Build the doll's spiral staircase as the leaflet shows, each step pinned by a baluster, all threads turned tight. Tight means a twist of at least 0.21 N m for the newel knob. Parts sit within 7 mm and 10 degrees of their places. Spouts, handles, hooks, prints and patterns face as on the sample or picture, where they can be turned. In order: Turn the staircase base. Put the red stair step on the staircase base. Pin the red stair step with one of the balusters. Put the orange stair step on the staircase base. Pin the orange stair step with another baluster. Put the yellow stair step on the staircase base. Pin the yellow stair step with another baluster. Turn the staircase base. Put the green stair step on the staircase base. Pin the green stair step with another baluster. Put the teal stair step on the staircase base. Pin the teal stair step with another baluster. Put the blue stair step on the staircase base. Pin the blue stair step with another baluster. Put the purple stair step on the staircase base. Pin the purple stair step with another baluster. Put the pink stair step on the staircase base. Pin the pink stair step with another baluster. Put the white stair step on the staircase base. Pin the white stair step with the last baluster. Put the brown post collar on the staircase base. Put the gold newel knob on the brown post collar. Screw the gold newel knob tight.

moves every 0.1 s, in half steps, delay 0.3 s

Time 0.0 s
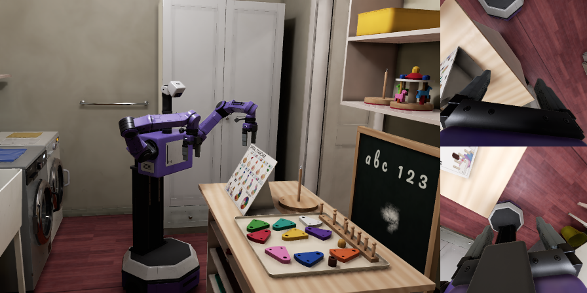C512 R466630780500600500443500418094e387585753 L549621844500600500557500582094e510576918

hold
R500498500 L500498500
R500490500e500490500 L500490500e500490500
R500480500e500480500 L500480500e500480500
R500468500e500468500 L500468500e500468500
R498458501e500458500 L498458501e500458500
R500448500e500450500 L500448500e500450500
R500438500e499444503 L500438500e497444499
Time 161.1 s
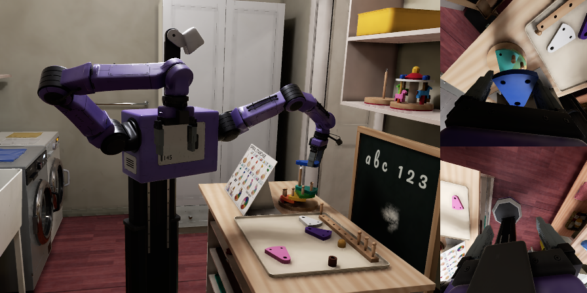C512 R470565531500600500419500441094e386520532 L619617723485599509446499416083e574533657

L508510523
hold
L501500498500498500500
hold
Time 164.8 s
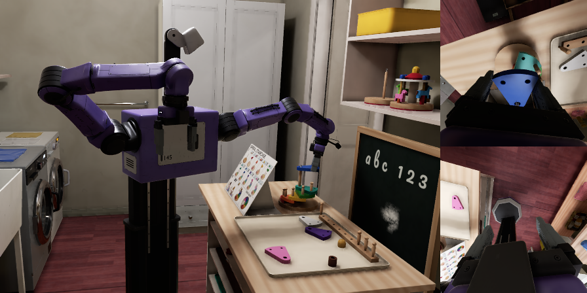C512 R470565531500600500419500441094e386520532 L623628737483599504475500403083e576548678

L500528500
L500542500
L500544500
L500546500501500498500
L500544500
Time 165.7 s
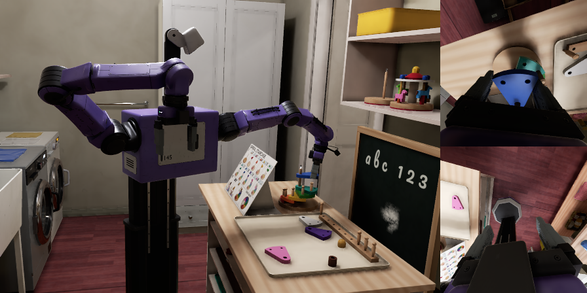C512 R470565531500600500419500441094e386520532 L623638737485599504475500403083e577552680

L500538500
L501526498501500498500
L501516498
hold
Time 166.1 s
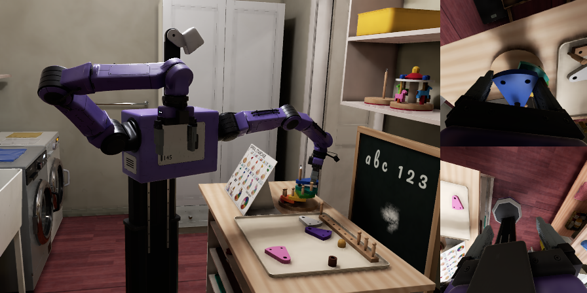C512 R470565531500600500419500441094e386520532 L623646737485599503475500403083e576557682

hold
L500502500
hold
hold
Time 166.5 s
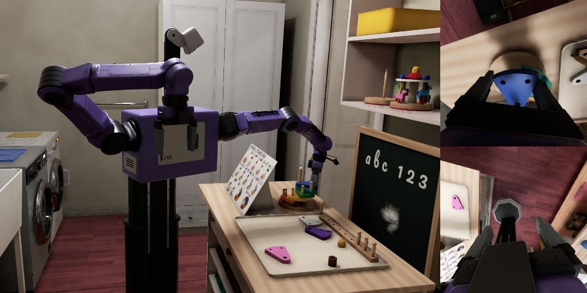C512 R470565531500600500419500441094e386520532 L623650737486599504475500403083e576558683

L500502500498500499510
L500502500498500499507
hold
hold
L500488500
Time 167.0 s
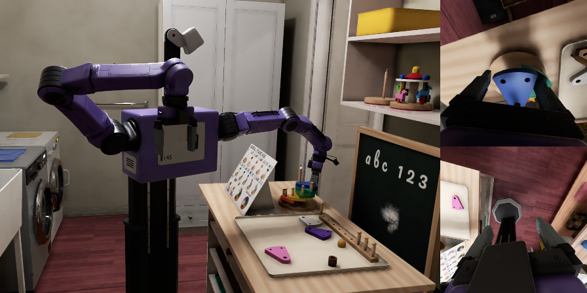C512 R470565531500600500419500441094e386520532 L623650737486599503475500403091e576559683

L500468500
L502442494501508498500
L506418485499518496500
L514416464500530494500
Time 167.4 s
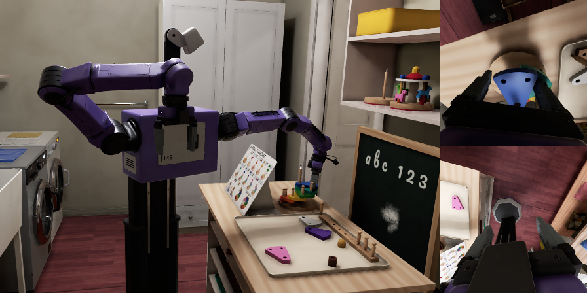C512 R470565531500600500419500441094e386520532 L624649737486599503475499403090e576559684

L523432436498536491500e507438434
L532466409498540493500e507454427
L539500390496538493500
L543524383495536495460
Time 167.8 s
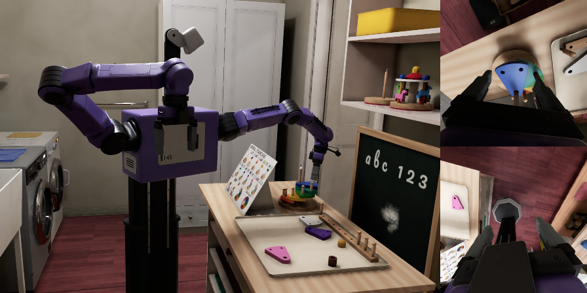C512 R470565531500600500419500441094e387520532 L625636734489599504464500407090e577550678

L544532379495534495460
L544534379495534495461
L543534377495534495500
L541538383495534495500
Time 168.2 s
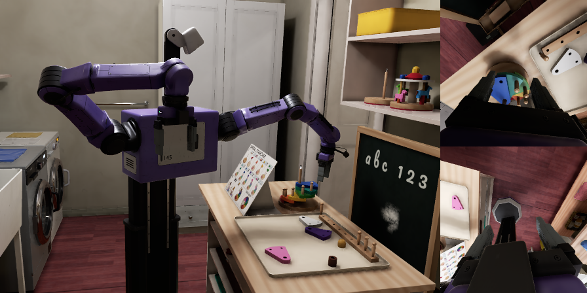C512 R470565531500600500419500441094e386520532 L632636715494600504444500417060e578543666

L539546392495534495500
L530548417495530495500
L518548447495522497500
L509536473497514497500
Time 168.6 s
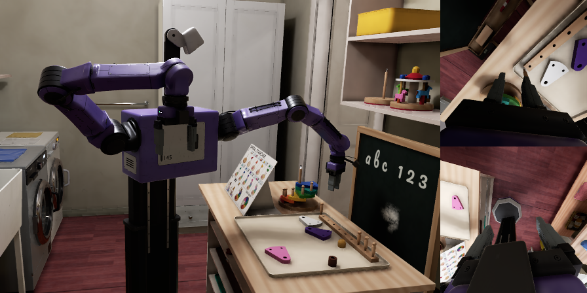C512 R470565531500600500419500441094e386520532 L639642695498600502428500430036e579544657

hold
L501508498
hold
hold
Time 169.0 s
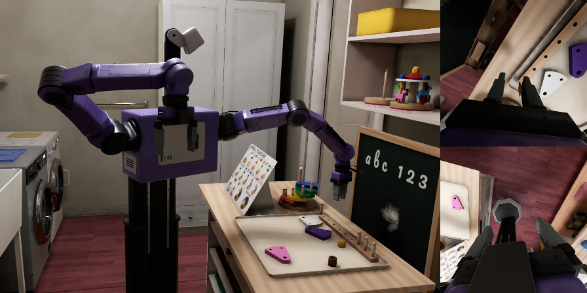C512 R470565531500600500419500441094e386520532 L643650685500600500420500440036e580548654

hold
B500500496
B501500485
B503500469
R497500497 L499498496 B505500453
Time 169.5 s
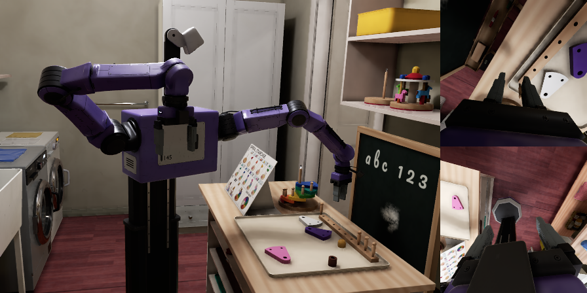C512 R470565531500600500419500441094e386520532 L643651685501600500419501441036e580548654

L500496492500502500500 B506500439
B506500430
L499498496 B507500425
R496500502 L498500500 B507499425
